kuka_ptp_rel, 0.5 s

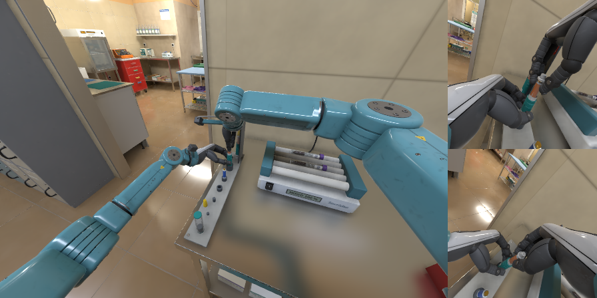R joints 107 22 -92 86 60 -88 86, 619 -115 127, 0 1 -100, 93 -37 0, 9, tips 14 34 125, 24 58 125, 6 57 125. L joints 64 3 -47 55 -91 42 -160, 620 -113 58, -28 -86 -43, -95 31 0, 15, tips 15 -31 124, 21 -60 125, 4 -61 125. Torso joints 260. Base. Head -10 36. Camera 173 -15 449, 79 -14 -59, -17 -99 0

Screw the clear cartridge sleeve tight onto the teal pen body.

R: PTP_REL {A1 -0.60, A2 9.47, A3 1.05, A4 4.98, A5 6.05, A6 20.06, A7 -32.28}
R: GRIP(15.0)
R: SET_thumb({thumb_x -1.5, thumb_y -8.1, thumb_z 1.5})
R: SET_index({index_x 0.7, index_y 6.5, index_z 1.4})
R: SET_middle({middle_x 0.1, middle_y 4.7, middle_z 1.0})
L: GRIP(0.1)
